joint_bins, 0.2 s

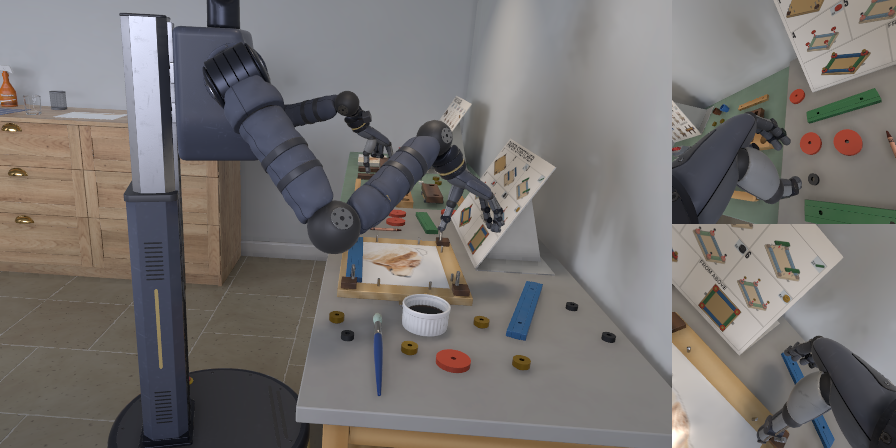R joints 30 31 -25 108 24 -87 31, 568 -223 140, 0 0 -100, 100 0 0, 96, tips 15 -12 123, 21 106 124, 4 106 125, -13 107 122, -28 104 102. L joints 27 56 -31 120 34 -82 52, 511 300 154, 1 0 -100, -98 -18 -1, 46, tips 15 -17 125, 24 -77 125, 6 -78 125, -10 -40 66, -22 -39 60. Torso joints 679. Base. Camera 30 -1282 501, 21 93 -31, 98 -21 4

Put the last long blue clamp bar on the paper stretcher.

128 128 128 128 128 128 128 255 128 128 128 128 128 128 128 128 128 128 128 128 128 128 128 128 127 127 128 127 128 128 122 128 128 128 128 128 128 128 128 128 128 128 128 128 128 128 128 128 128 128
